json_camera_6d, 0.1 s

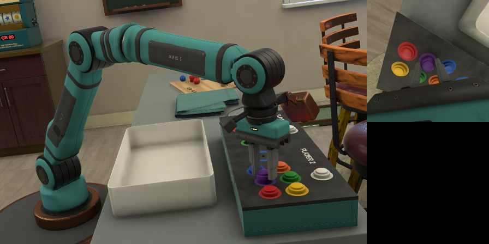R 177 108 871, 12 94 32, -66 -17 74, 34. Base. Camera 1238, -12 -94 -32
{"arm": {"position": [0.177, 0.108, 0.871], "rotation": [-0.745, 0.295, -0.598, -0.657, -0.168, 0.735], "gripper": 0.034}, "base": [0.000, 0.000, 0.000]}

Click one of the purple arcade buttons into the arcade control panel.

{"arm": {"position": [0.181, 0.130, 0.879], "rotation": [-0.745, 0.296, -0.598, -0.657, -0.169, 0.735], "gripper": 0.000}, "base": [0.000, 0.000, 0.000]}
